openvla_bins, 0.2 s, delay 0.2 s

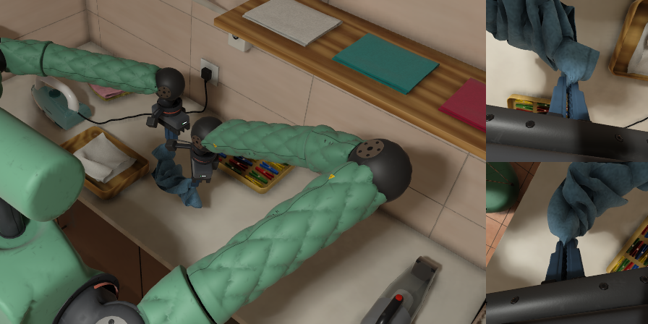R -132 52 1565, -23 58 78, -11 -81 57, 3. L -208 -54 1669, -4 75 66, -74 -47 49, 5. Base. Camera 1340, 8 -73 -68

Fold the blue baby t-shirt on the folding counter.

138 117 111 129 113 105 0 129 119 106 128 127 125 13 128 128 128
